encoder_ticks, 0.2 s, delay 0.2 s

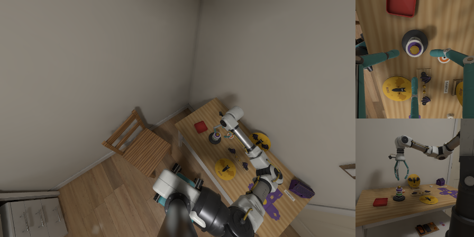R joints 58 26 -69 106 64 -103 127, 532 -44 190, -1 0 -100, 57 -82 -1, 74, tips 0 -44 200, 38 22 199, -38 22 199. Torso joints 489. Base. Camera 30 28 1213, 37 24 -90, 54 -84 0
2707,2343,1268,3254,2775,874,3492,74,0,-44,200,38,22,199,-38,22,199,489,0,0,2048

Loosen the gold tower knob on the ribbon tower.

2699,2333,1268,3250,2756,877,3539,75,0,-44,199,38,22,199,-38,22,199,489,0,0,2048
